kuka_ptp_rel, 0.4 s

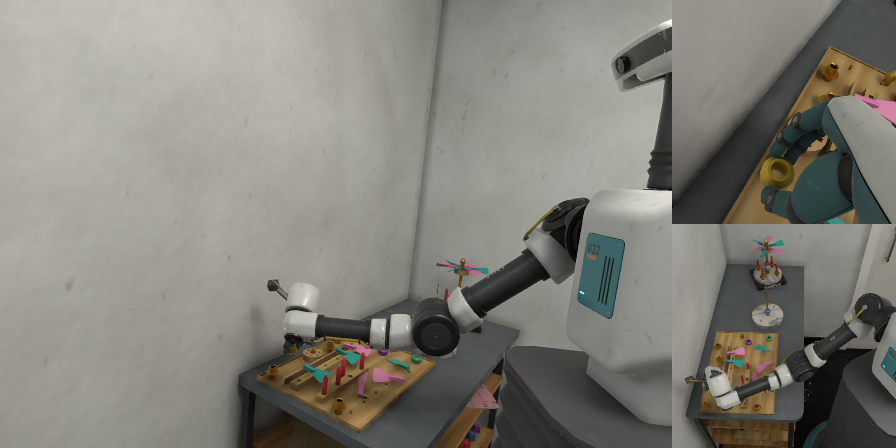R joints 39 10 47 -35 -81 119, 573 -456 71, 34 -15 -93, -40 -92 0, 26, tips 15 26 124, 24 66 126, 7 67 126, -10 42 56, -22 42 51. Torso joints 456. Base. Camera 422 571 545, 6 -99 -12, -99 -7 9

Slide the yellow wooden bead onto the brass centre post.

PTP_REL {A1 -0.09, A2 0.42, A3 4.63, A4 0.70, A5 -3.35, A6 -3.05}
GRIP(11.1)
SET_thumb({thumb_x 0.9, thumb_y 1.0, thumb_z 0.1})
